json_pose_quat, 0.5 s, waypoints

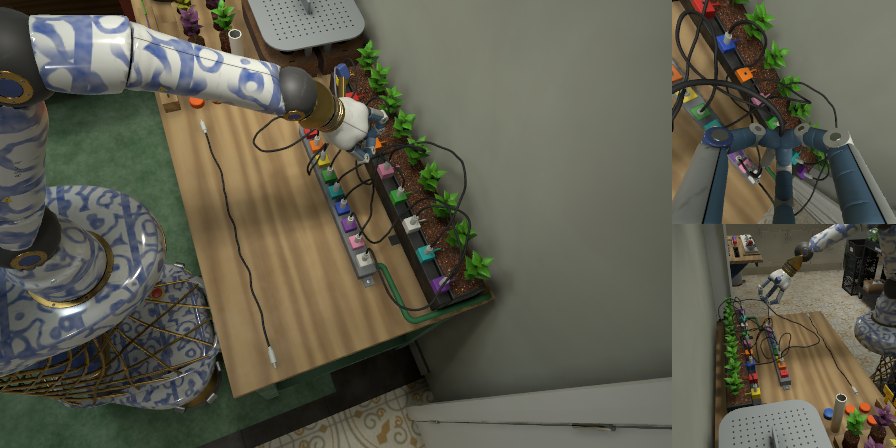R 680 8 262, 67 3 -74, 43 -84 35, 0, tips 0 -11 132, 4 -1 132, -4 2 132. Base. Camera 379 -404 929, 23 36 -90, 93 -35 9
{"arm": {"position": [0.680, 0.008, 0.262], "rotation": [0.088, 0.893, 0.273, 0.347], "gripper": 0.000, "thumb": [0.000, -0.011, 0.132], "index": [0.004, -0.001, 0.132], "middle": [-0.004, 0.002, 0.132]}, "base": [0.000, 0.000, 0.000]}

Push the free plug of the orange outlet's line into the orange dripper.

{"arm": {"position": [0.774, 0.095, 0.248], "rotation": [0.057, 0.874, 0.159, 0.456], "gripper": 0.022, "thumb": [0.000, 0.008, 0.115], "index": [-0.022, -0.013, 0.103], "middle": [0.020, -0.012, 0.103]}}
